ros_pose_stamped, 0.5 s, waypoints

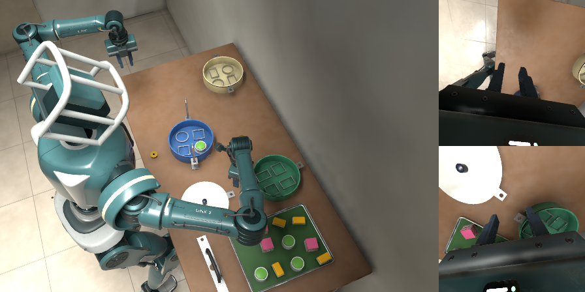R 426 -224 113, 0 0 -100, 85 53 1, 54. L 364 399 227, 0 0 -100, 94 -34 0, 28. Base. Camera -53 -742 1435, 32 42 -85, 78 -62 -1
right_pose: {position: {x: 0.4259, y: -0.2244, z: 0.1127}, orientation: {x: 0.484, y: 0.875, z: 0.003, w: 0.001}}
right_gripper: {position: 0.0541}
left_pose: {position: {x: 0.3639, y: 0.3985, z: 0.2271}, orientation: {x: 0.820, y: 0.573, z: -0.002, w: 0.000}}
left_gripper: {position: 0.0281}
base: {forward: 0.0000, left: 0.0000, turn_left: 0.000}

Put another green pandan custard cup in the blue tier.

right_pose: {position: {x: 0.4282, y: -0.4289, z: 0.0852}, orientation: {x: 0.472, y: 0.882, z: 0.002, w: 0.001}}
